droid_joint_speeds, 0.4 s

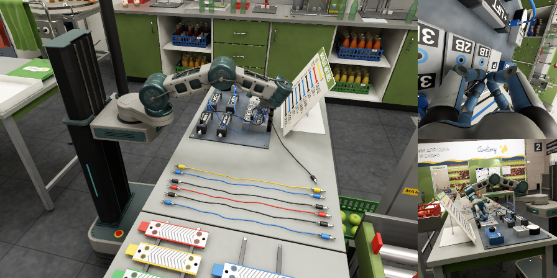R joints 29 -32 63 55 -77 40 8, 620 207 922, -19 74 -64, 57 62 54, 10, tips 0 -18 156, 11 0 153, 0 10 153, -19 0 156. Torso joints 568. Base. Camera 572 -1043 1584, -14 80 -59, 99 17 -1

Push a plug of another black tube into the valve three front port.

[-0.06, 0.08, -0.11, 0.00, -0.11, 0.03, 0.13, 1.00, 0.000, -0.016, 0.009, 0.023, 0.000, 0.016, 0.000, 0.025, 0.014, -0.021, 0.000, 0.013, 0.001, 0.000, 0.000, 0.000]
